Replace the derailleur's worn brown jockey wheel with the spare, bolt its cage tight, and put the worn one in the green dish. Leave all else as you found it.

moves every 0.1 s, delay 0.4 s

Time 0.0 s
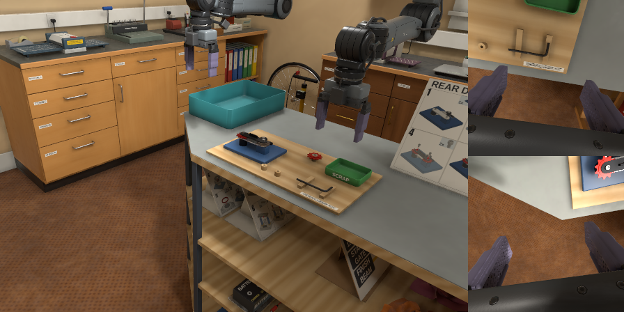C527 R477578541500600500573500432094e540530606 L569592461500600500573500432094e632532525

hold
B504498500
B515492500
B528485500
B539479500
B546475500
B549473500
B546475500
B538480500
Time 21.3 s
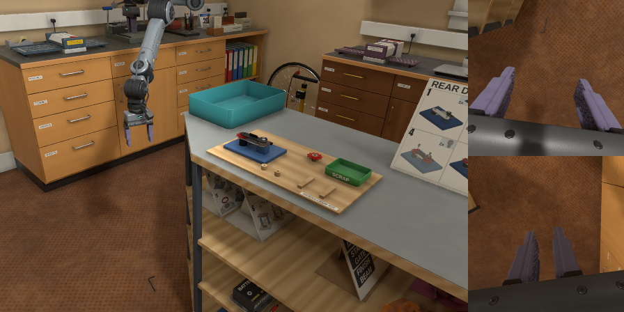C527 R369588772500600499427501568022e451543779 L414660580500600500415500447076e429546647

R500503500 L500503500
R500506500e500507500 L500506500e500507500
R500509500e500511502 L500509499e500512501
R500512500e500514502 L500512500e500514501
R500515500e500516501 L500515500e500516500
R500519500e500519500 L500519500e500519500
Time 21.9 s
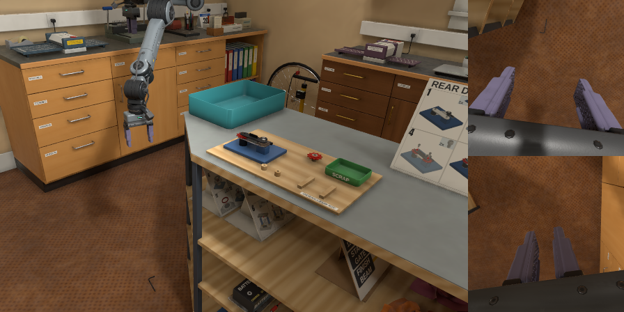C527 R369589772500600499427501568022e451544778 L414662580500600500415500447076e429547646

R500522500e500520499 L500522500e500520499
R500524500e501521497 L500524500e499520497
R500525500e501521496 L500524499e499520496
R500522500e500520499 L500521500e500520498
R500520500e500520500 L500520501e500520500
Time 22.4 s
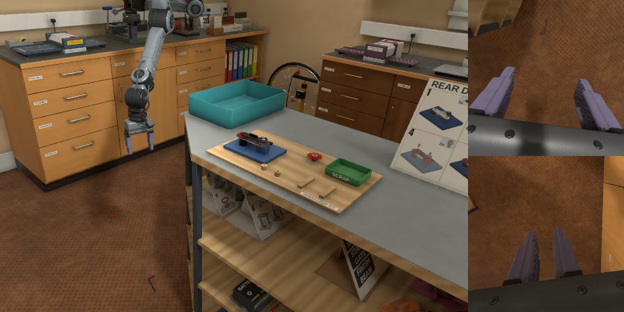C527 R369599772500600499427501568022e451554778 L415672580500600500415500447076e429557646

R500519501e501520500 L500520501e500520500
R500520500e501520500 L500520500e500520500
R500520500e500520500 L500520499e500520499
R500519500e500520501 L500519500e500520500
R500519500e500520501 L500519500e500520500
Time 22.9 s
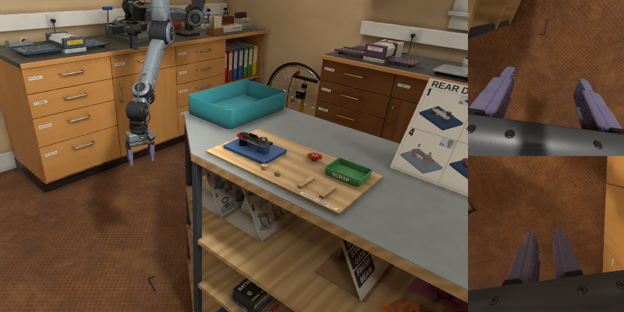C527 R369611772500600499427501568022e451565777 L414684580500600500415500447076e429568645

R500519500e500520501 L500519501e500520501
R500521500e500520500 L500520500e500520499
R500520500e500520500 L500520500e500520499
R500519500e500520500 L500520500e500520500
R500519500e500520501 L500519500e500520501
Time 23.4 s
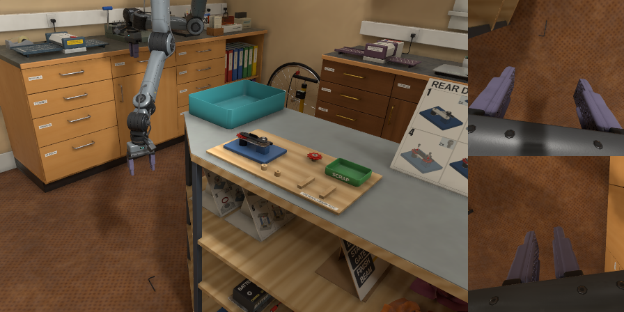C527 R369621772500600499427501568022e451574777 L414694580500600500415500447076e429577645

R500519500e500520501 L500519500e500520501
R500521500e500520500 L500521500e500520499
R500521500e500520499 L500521500e500520499
R500520500e500520500 L500519500e500520500
R500519500e500520501 L500519500e500520501
